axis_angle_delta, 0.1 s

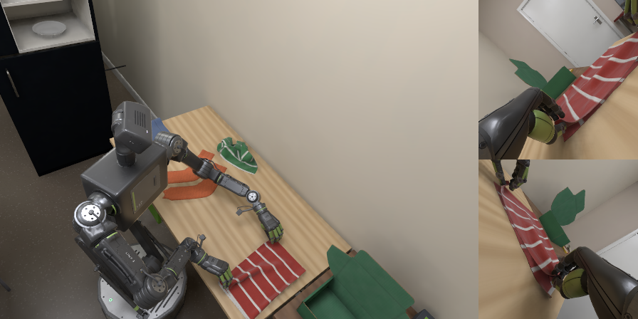R 496 -9 852, 54 -20 -82, 83 28 48, 0, tips 15 43 122, 22 58 126, 4 57 124, -14 60 123, -30 61 110. L 592 280 854, 54 -19 -82, -67 49 -56, 7, tips 15 -33 123, 21 -55 126, 4 -56 125, -13 -59 122, -30 -63 111. Base. Camera 654 -586 2217, -23 66 -72, 88 46 14

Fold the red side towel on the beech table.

right position: 0.0 0.0 0.0; gripper: 3.8; thumb: 0.0 -2.6 0.2; index: -0.2 1.5 -0.2; middle: 0.0 1.7 0.1; ring: 0.1 1.1 -0.1; little: 0.2 1.0 -0.1
left position: 0.0 0.0 0.0; gripper: 3.2; thumb: 0.1 1.0 0.1; index: 0.0 -1.5 -0.1; middle: 0.0 -1.4 0.0; ring: 0.1 -1.1 -0.1; little: 0.2 -0.8 -0.1
base: 0.0 0.0 0.0
